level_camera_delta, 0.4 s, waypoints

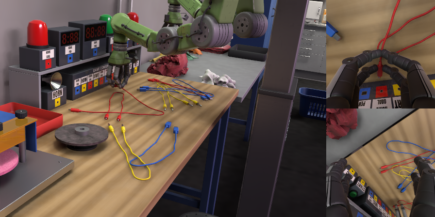R 66 273 1835, 1 100 0, 62 -1 -78, 126, tips 18 -74 147, 18 74 147, -18 74 147, -18 -74 147. L -154 424 1512, 0 100 0, -54 0 -84, 0, tips 19 7 144, 18 -4 143, -18 -12 146, -18 11 146. Base. Camera 461, 3 32 95, 100 -9 0

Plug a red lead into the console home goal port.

R501500500500500500500i500500500 L489496513501477502500t500494497i500510495m500520491r500481491 B500500500
